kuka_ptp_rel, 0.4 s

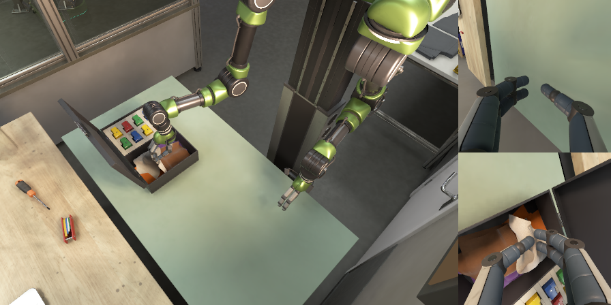R joints 11 4 93 10 -108 6, 529 -280 983, 49 0 -87, 83 -32 46, 0, tips 0 -9 144, 12 7 145, -12 8 146. L joints 6 -43 124 0 -79 -6, 282 232 978, 67 0 -74, -74 0 -67, 18, tips 0 18 145, 12 -17 146, -12 -17 146. Torso joints 841. Base. Camera 801 423 2084, -39 -39 -83, -74 68 3

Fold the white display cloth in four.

R: PTP_REL {A1 0.17, A2 -6.00, A3 13.37, A4 0.34, A5 1.52, A6 -2.26}
L: GRIP(18.6)
